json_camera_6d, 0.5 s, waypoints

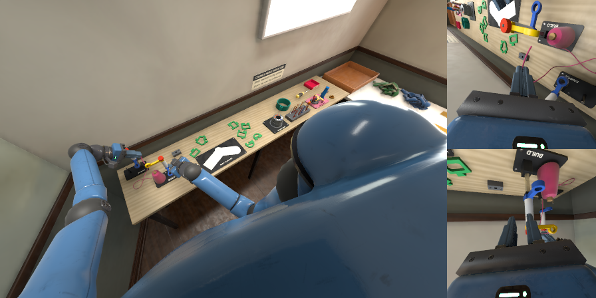R -274 79 804, -64 -9 76, -55 74 -38, 23. L -451 30 789, 59 7 80, -59 71 37, 1. Base. Camera 895, 0 -56 -83
{"right": {"position": [-0.274, 0.079, 0.804], "rotation": [0.536, 0.662, 0.524, -0.552, 0.744, -0.376], "gripper": 0.023}, "left": {"position": [-0.451, 0.030, 0.789], "rotation": [0.544, 0.697, -0.467, -0.593, 0.714, 0.373], "gripper": 0.001}, "base": [0.000, 0.000, 0.000]}

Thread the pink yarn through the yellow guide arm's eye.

{"right": {"position": [-0.303, 0.094, 0.784], "rotation": [0.792, -0.165, 0.588, 0.060, 0.979, 0.193], "gripper": 0.023}, "left": {"position": [-0.447, 0.028, 0.790], "rotation": [0.548, 0.695, -0.466, -0.591, 0.716, 0.373], "gripper": 0.000}, "base": [0.000, 0.000, 0.000]}
